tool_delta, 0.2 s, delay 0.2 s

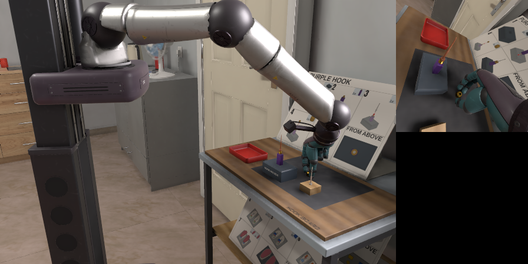R 327 432 891, 0 100 0, 8 0 100, 19, tips 14 30 124, 23 66 126, 5 63 126, -10 42 56, -21 41 52. Base. Camera 461, -1 32 95, 100 3 0

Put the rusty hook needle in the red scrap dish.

R500500469500500501511t501494500i500504500m501507500r500499506l500498506 B500500500
